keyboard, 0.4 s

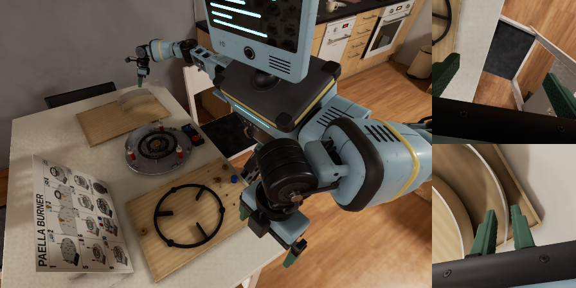R -487 725 1294, -33 94 -10, -28 0 96, 20. L 93 461 206, 0 100 0, 62 0 -79, 110. Base. Camera 815, -1 70 72, 100 1 0

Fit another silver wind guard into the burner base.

R> a7 f22 s1
